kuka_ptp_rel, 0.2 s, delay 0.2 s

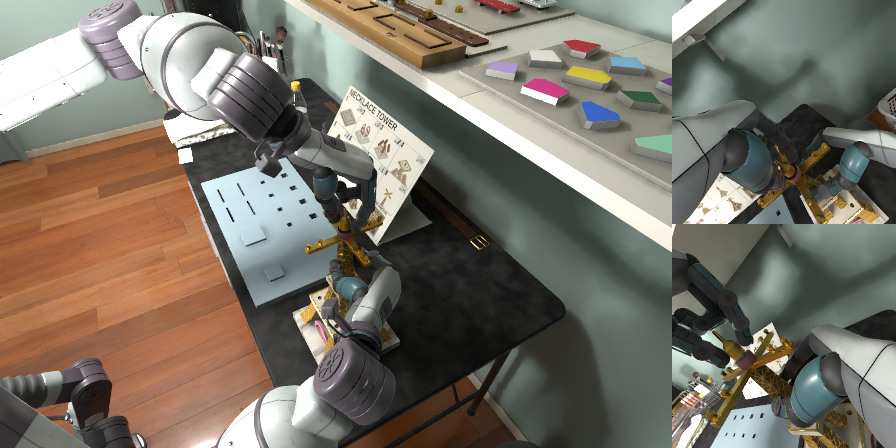R joints 43 27 27 112 82 -77 40, 679 -357 980, 17 94 -31, 98 -18 -1, 16, tips 22 38 153, 29 74 155, 6 76 154. L joints 135 -2 -86 87 68 -79 70, 681 -349 1087, 0 -1 -100, -92 38 -1, 0, tips 7 -45 153, 39 -72 155, 9 -56 87. Torso joints 362. Base. Camera 372 -719 1540, 44 57 -70, 78 -63 -2

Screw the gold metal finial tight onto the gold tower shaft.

R: GRIP(1.8)
L: GRIP(8.3)
L: SET_thumb({thumb_x 4.1, thumb_y -2.3, thumb_z -0.4})
L: SET_index({index_x -4.0, index_y 2.4, index_z -0.5})
